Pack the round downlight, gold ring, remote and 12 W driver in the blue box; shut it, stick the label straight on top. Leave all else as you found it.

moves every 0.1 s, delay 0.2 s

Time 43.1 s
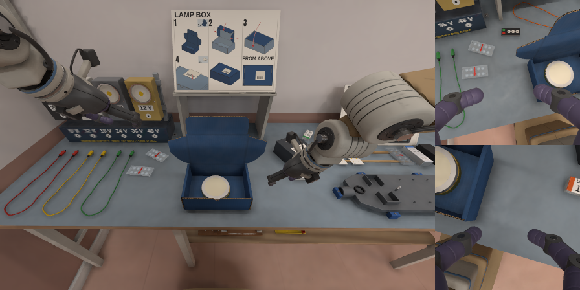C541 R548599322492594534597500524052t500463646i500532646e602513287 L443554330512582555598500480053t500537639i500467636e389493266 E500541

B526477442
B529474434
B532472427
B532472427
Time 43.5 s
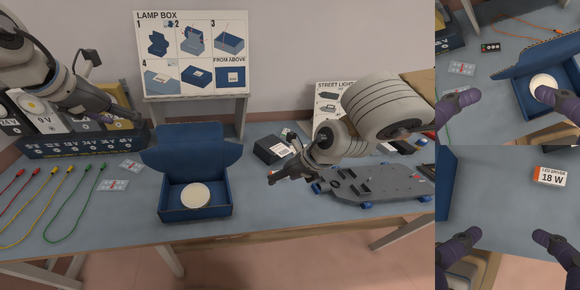C542 R549599322492594533597500524056t500463646i500536646e602513287 L443554330511583555598500480056t500537636i500464637e389493266 E500541

B532471427
B529473433
B526477440
B523480449
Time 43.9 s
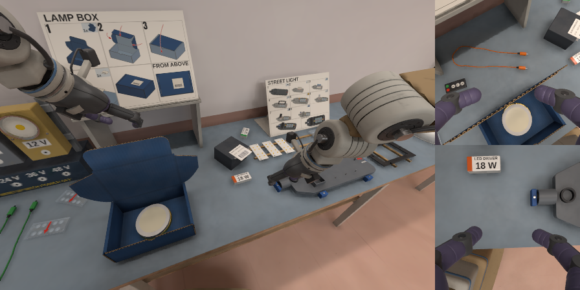C542 R548599322492594533597500524056t500463646i500536646e602513286 L443554329511583555598500480056t500537636i500464637e388493265 E500541

B517485463
B510491477
B504496490
hold
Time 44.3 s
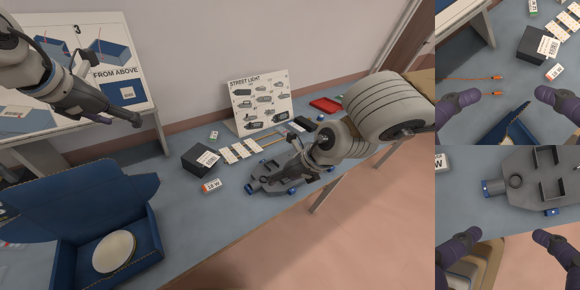C542 R548599321491594533597500525056t500463646i500536646e601512286 L443554329511583555598500480056t500537636i500464637e387493264 E500541

hold
hold
hold
hold
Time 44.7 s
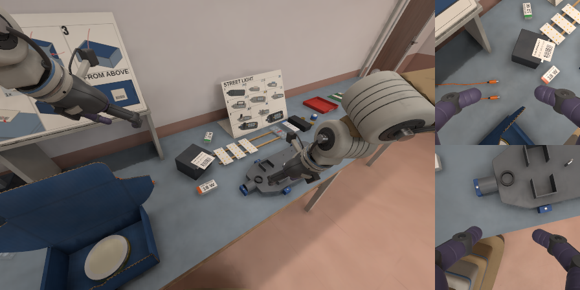C542 R548599322492594534597500525056t500463646i500536646e602512287 L443554329511582555598500480056t500537636i500464637e388493265 E500541

hold
L499499498500499500500
L495502498498493498500
L491506498495487497500
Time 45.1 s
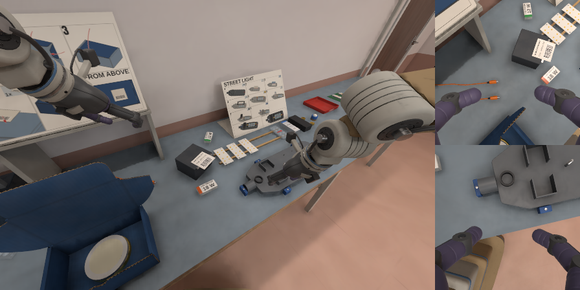C542 R548599322492594533597500525056t500463646i500536646e602513287 L443554330511583555598500480056t500537636i500464637e388493265 E500541

L486510497493480495500e507496503
L483512497491475494500e509494501
L481512496490473494500e508498505
L480513496490473494500e506501508
